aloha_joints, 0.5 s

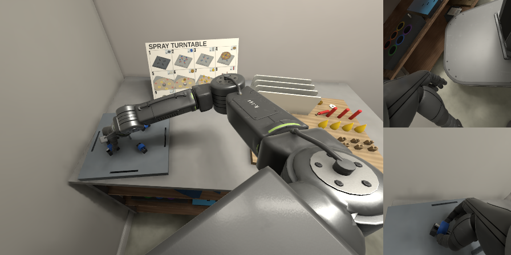R joints 75 25 -94 97 47 -47 77, 528 58 883, -11 36 -93, 96 29 -1, 12, tips 13 23 104, 12 57 105, 6 38 52, -8 35 48, -18 35 44. L joints 13 35 -105 62 -12 -19 64, 110 258 432, -30 35 -89, -57 68 46, 81, tips 13 10 103, 18 -89 104, 3 -90 105, -11 -90 102, -24 -88 86. Torso joints 712. Base. Head -32 52. Camera 117 -39 1375, 52 -33 -79, -53 -85 0
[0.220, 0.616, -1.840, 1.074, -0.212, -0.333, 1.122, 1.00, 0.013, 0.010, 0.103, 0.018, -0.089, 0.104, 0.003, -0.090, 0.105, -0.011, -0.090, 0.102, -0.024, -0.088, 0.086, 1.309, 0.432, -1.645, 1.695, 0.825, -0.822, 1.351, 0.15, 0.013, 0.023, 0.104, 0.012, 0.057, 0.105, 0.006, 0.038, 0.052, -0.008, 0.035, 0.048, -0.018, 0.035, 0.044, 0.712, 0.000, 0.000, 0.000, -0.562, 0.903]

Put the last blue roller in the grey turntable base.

[0.220, 0.616, -1.840, 1.074, -0.213, -0.333, 1.122, 1.00, 0.013, 0.010, 0.103, 0.018, -0.089, 0.104, 0.003, -0.090, 0.105, -0.011, -0.090, 0.102, -0.024, -0.088, 0.086, 1.288, 0.428, -1.649, 1.681, 0.803, -0.807, 1.354, 0.00, 0.014, 0.034, 0.101, 0.014, 0.046, 0.102, 0.006, 0.038, 0.052, -0.008, 0.035, 0.048, -0.018, 0.035, 0.044, 0.712, 0.000, 0.000, 0.000, -0.561, 0.903]
